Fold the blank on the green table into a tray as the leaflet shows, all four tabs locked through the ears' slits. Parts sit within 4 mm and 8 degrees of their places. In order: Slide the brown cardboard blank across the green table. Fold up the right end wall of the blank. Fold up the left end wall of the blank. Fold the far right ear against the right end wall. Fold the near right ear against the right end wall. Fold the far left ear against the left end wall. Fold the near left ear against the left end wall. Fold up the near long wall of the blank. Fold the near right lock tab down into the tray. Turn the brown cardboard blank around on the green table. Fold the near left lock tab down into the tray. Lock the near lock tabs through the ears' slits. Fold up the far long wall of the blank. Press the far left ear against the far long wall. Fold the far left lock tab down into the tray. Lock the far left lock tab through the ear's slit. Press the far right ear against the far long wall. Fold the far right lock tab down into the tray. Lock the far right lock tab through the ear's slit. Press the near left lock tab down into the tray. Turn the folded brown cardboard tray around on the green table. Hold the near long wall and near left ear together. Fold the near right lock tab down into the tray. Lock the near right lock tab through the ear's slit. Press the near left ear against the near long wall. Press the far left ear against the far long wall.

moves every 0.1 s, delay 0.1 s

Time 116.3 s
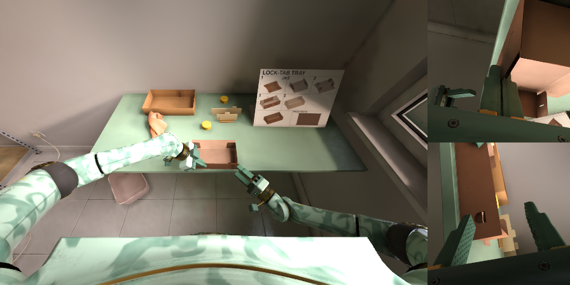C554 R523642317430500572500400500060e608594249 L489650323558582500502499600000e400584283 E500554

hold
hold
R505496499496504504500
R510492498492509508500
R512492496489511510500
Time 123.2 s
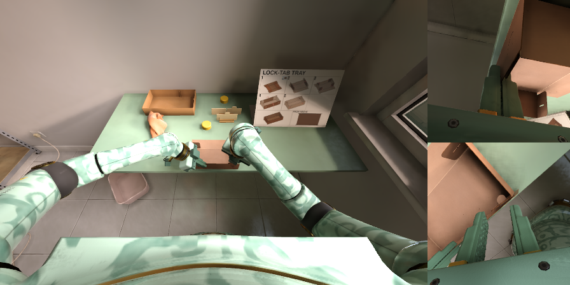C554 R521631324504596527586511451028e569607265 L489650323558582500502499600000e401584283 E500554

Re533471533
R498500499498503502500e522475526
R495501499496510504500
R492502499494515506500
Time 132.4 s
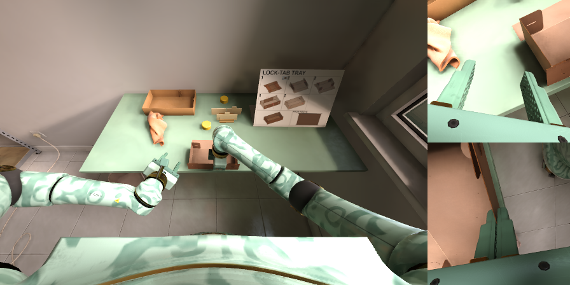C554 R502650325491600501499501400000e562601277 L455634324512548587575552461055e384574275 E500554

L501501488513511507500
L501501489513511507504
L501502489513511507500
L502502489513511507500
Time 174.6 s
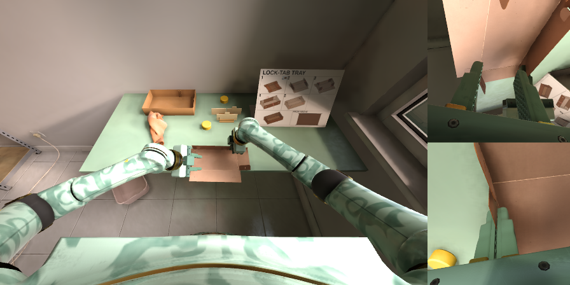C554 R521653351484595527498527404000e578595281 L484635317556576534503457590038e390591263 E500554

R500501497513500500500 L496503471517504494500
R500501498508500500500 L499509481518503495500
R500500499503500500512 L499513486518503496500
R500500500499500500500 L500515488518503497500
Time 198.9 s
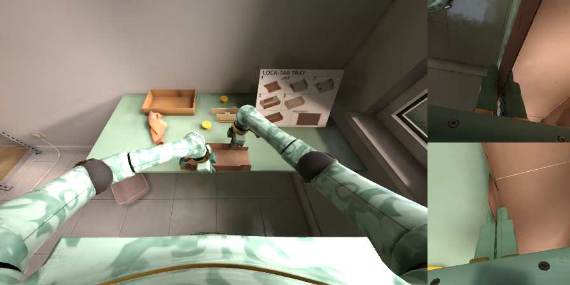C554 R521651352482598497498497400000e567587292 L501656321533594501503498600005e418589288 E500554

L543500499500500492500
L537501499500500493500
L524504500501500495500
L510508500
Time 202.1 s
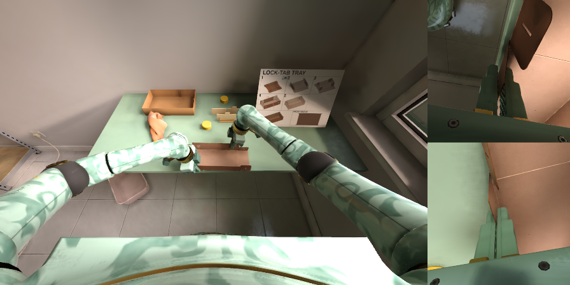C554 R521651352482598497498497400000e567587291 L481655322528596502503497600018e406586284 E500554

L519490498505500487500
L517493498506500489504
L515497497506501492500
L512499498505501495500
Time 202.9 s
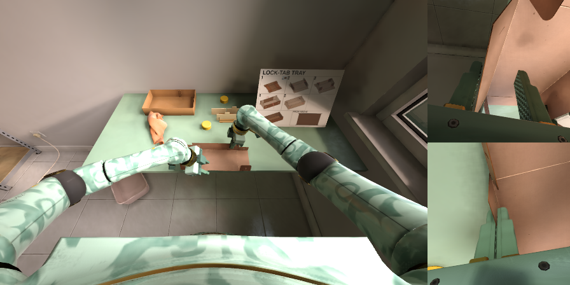C554 R521651352482598497498497400000e567587292 L492651321547588511502486599040e404589280 E500554

hold
hold
hold
L500501499
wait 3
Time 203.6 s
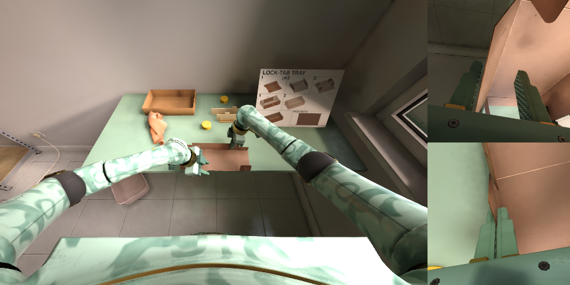C554 R521651352482598497498497400000e567587292 L491652321547588511502486599040e404589280 E500554

L493501505495500506486
L486503509490499512480
L485506510490499514500
L487509506493500513500
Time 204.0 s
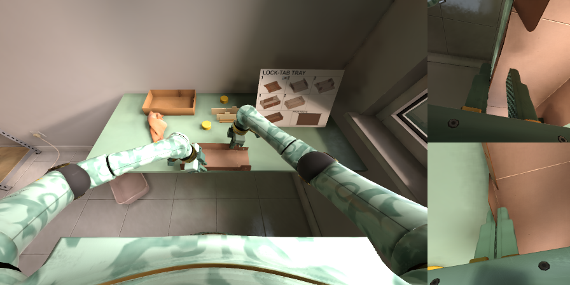C554 R521651352482598497498497400000e567587292 L488653323537593504502495600020e406587283 E500554

L490510504497500509500
L493509502499500504500
L496507502
L499504503
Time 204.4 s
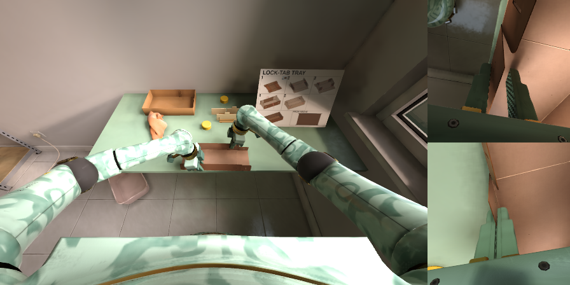C554 R521651352482598497498497400000e567587292 L484657325527596499503500600020e410586287 E500554

L501502503
L500501504
hold
hold
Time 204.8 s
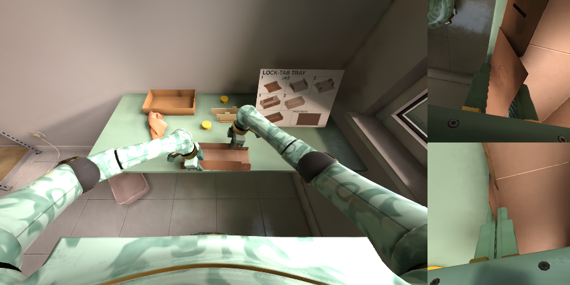C554 R521651352482598498498497400000e567587292 L484658326527596498503501600021e411586288 E500554

hold
hold
hold
hold
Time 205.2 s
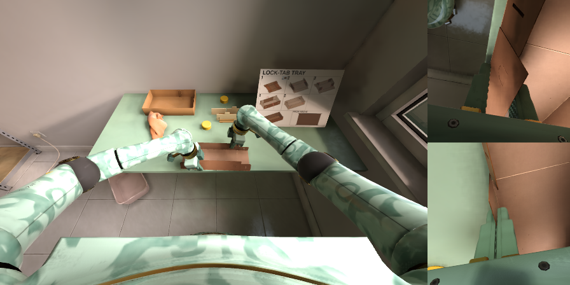C554 R521651352482598498498497400000e568587292 L484658326527596498503501600021e411586288 E500554

L501500502
L501500503
L503500503
L506500502
L511500501
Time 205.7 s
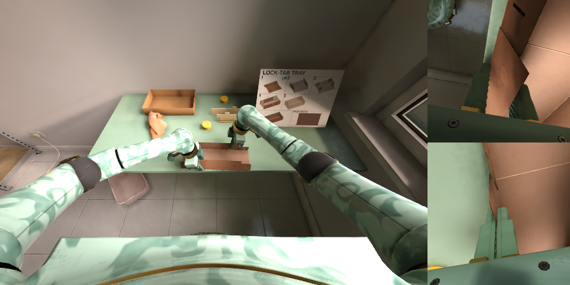C554 R522651353483598498497498400000e568587292 L484658326527596498503501600021e412586288 E500554

L515500501501499498500
L517500501
L518500501501500497500
L519499501
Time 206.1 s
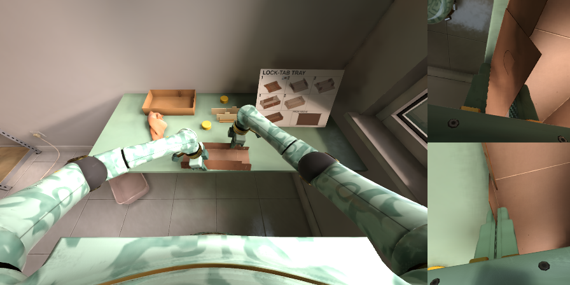C554 R522651353483599498497498400000e568587291 L490658326528596498503501600022e415587289 E500554

L520499501501500497500
L518500501
L519500501501500497500
L518500501
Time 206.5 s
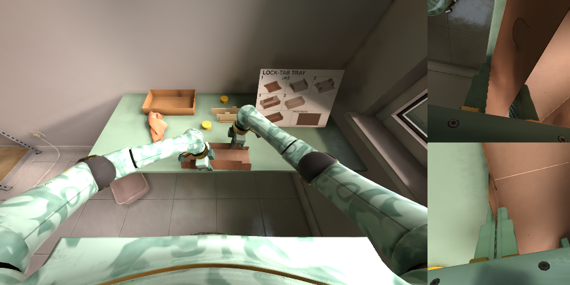C554 R522651353483599499498498400000e568587291 L497658326530595498503501600022e420587290 E500554

L519499502502499497500
L518499502
L518500501501500497500
L518500501501500497500
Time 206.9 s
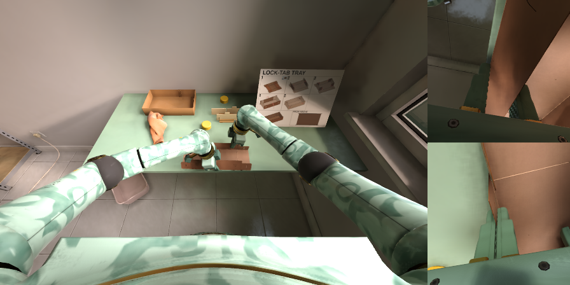C554 R522651353483599499498498400000e568587292 L504658326532595498503501600022e425588290 E500554

L519500502
L518499502501499498500
L516499502
L510499502502500498500
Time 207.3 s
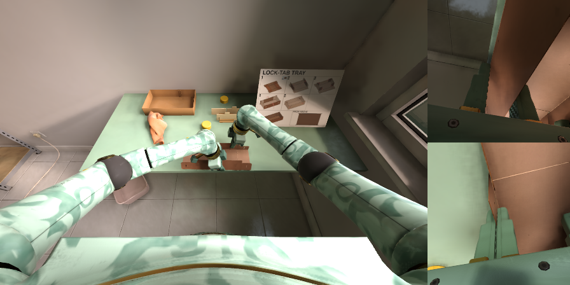C554 R522651353483599499499498400000e568587292 L510658325535594497503502600022e430589291 E500554

hold
L501500502
hold
hold
hold
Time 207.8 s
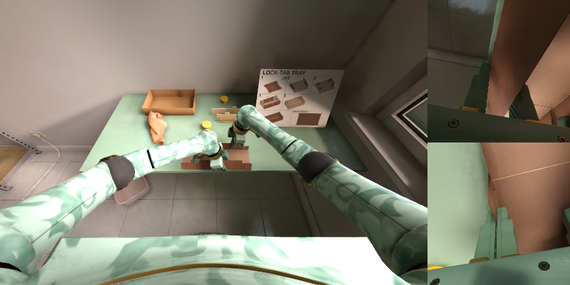C554 R522651353483599499499498400000e568587292 L512658325536593498503501600021e432589291 E500554

hold
L495500502
L489500503501499501500
L484500503
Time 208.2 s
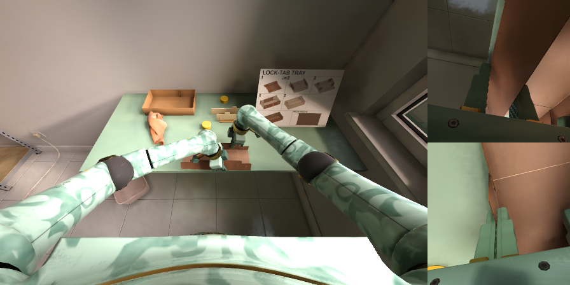C554 R521651353483599498498498400000e568587291 L511657325536593498503501600021e431589290 E500554

L482501503501500502500
L481501502
L481501502501500502500
L481500502501500502500
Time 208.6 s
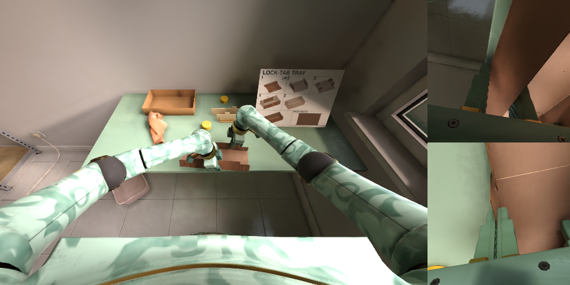C554 R521651352483598498497498400000e567587292 L504658326534594498503501600021e427589290 E500554

L482500502501500502500
L482500502501500502500
L482500501501500502500
L481500501500500503500
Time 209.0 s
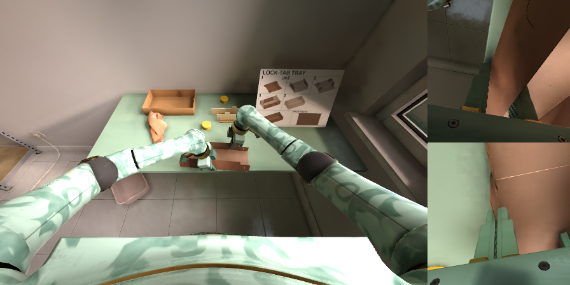C554 R521651352483598498497497400000e567587292 L497658326532595499503500600021e421588289 E500554

L482500501
L482500501501500502500
L482500501501500502500
L482501501
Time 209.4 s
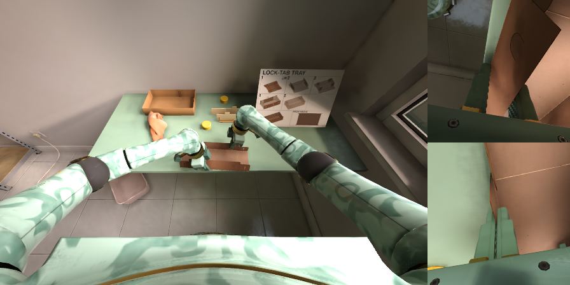C554 R521651352483598498497497400000e567587292 L490658326529596499503500600020e416587288 E500554

L485500501500500502500
L487500501
L491500501
L495500501501500501500
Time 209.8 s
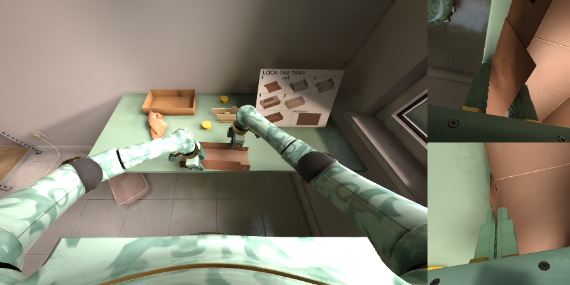C554 R521651352483598498497497400000e567587292 L485658327527596499503501600020e413586288 E500554

L498500500
hold
hold
hold
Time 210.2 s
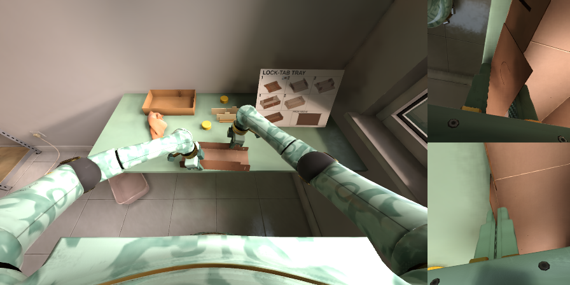C554 R521651352483599498497497400000e567587292 L484658327527596499502500600020e412586287 E500554

hold
L502496498500500500510
L506492494500500498520
L512487489500501492500
L515485486501500486504
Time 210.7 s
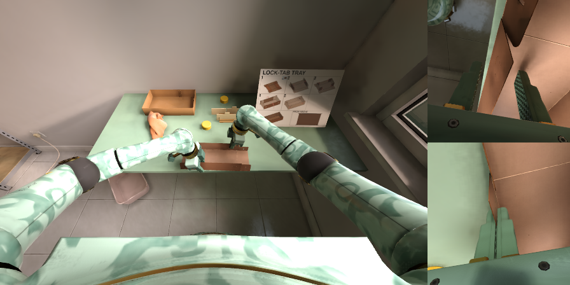C554 R521651352483598497498497400000e567587292 L486656325529596499503500600040e411586287 E500554

L514489489505500485500
L512495493510501488500
L507498497508501494500
L503499499503500498500
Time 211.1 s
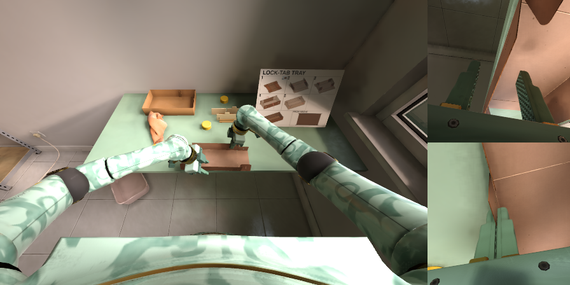C554 R521651352483598497498497400000e567587292 L491652321546588507503491600044e406589281 E500554

hold
hold
hold
hold
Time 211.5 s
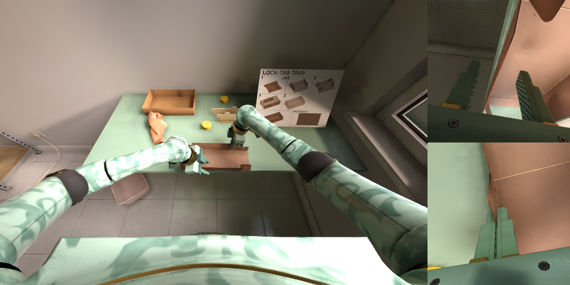C554 R521651352483598497498497400000e567587292 L492652321547588508503490599044e405589280 E500554

L495502501498500504492
L490503503496500508484
L489504505496499509500
L488505505496499510492
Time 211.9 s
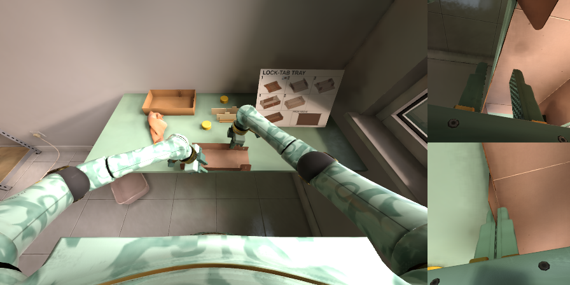C554 R521651352483598497498497400000e567587292 L489653322540591505503493600028e406588282 E500554

L487508505495500510500
L486511506495500510500
L490510507
L496506507
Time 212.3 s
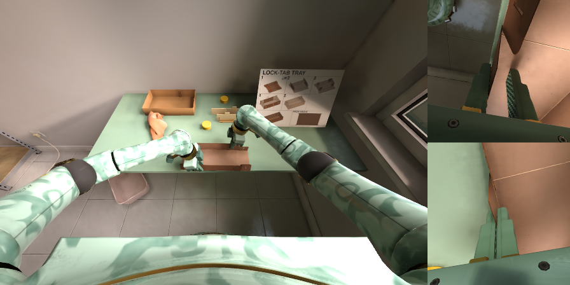C554 R521651352483598497498497400000e567587292 L484657325528596499503500600021e409586286 E500554

L498503507500500501500
L500501507
L505501506
L510501503501500499500
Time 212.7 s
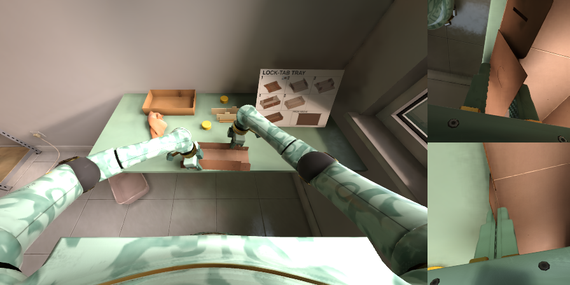C554 R522651353483598498497497400000e567587292 L483658327526597498503501600022e411586288 E500554

L514501502
L516500501502499498500
L518499501502499497500
L519499501501500497500
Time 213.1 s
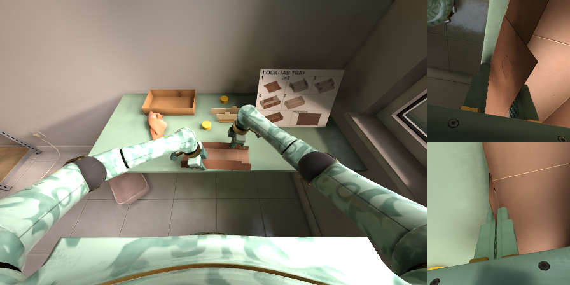C554 R522651353483599499497498400000e568587291 L488658327527596498503501600022e415587288 E500554

L519499501501500497500
L519499501
L520499501502500497500
L519499502502500497500
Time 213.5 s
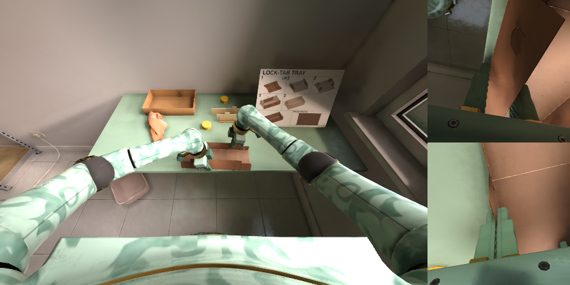C554 R522651353483599499497498400000e568587292 L495658326529596498503501600022e419588289 E500554

L519500502501500497500
L519500502501499497500
L519500502502499497500
L519500502
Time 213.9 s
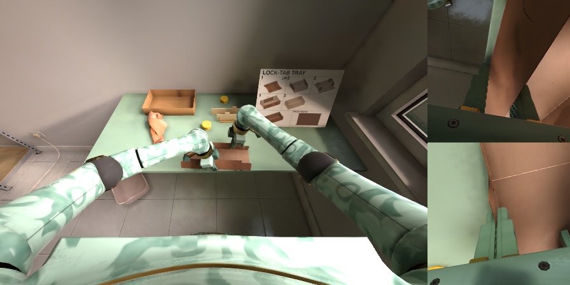C554 R522651353483599499497498400000e568587292 L502658326532595498503502600023e424588290 E500554

L519499502502500497500
L519499502
L518499501501500497500
L515500502
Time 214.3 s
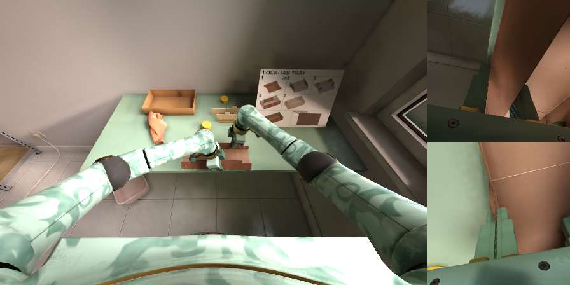C554 R522651353483599499498499400000e568587292 L509658326534594498503501600022e429589290 E500554

L505500503
L494500504502499500500
L487500505
L483500505502499501500
